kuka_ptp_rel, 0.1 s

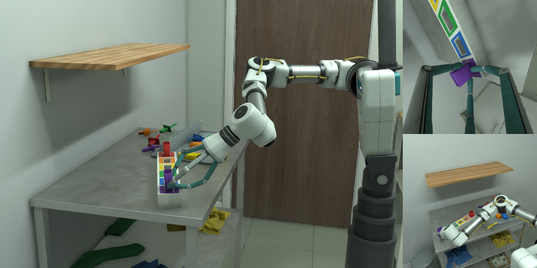R joints 101 -14 -111 90 45 -77 -21, 629 322 62, 72 14 -68, -57 69 -45, 30, tips 0 -27 199, 8 5 195, -24 15 199. Torso joints 262. Base. Camera 292 1532 567, 20 -94 -27, -98 -21 1

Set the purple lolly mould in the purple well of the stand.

PTP_REL {A1 0.07, A2 -0.52, A3 1.06, A4 -1.68, A5 2.78, A6 -0.26, A7 -2.18}
GRIP(14.7)
